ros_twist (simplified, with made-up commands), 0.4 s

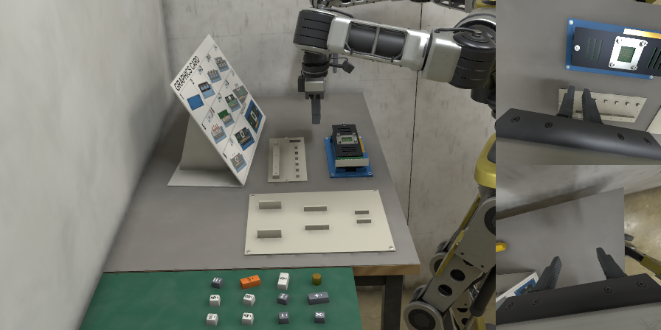R 560 -215 121, 0 0 -100, -88 -48 0, 67. L 456 46 83, 0 0 -100, -37 93 0, 16. Base. Camera -186 1391 722, 48 -75 -46, -86 -51 -7

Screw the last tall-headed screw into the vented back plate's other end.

right_twist: {linear: {x: 0.000, y: 0.000, z: 0.000}, angular: {x: 0.00, y: 0.00, z: 0.00}}
right_gripper: {position: 0.067}
left_twist: {linear: {x: 0.089, y: 0.064, z: 0.000}, angular: {x: 0.00, y: 0.01, z: 1.95}}
left_gripper: {position: 0.016}
cmd_vel: {linear: {x: 0.000, y: 0.000}, angular: {z: 0.000}}
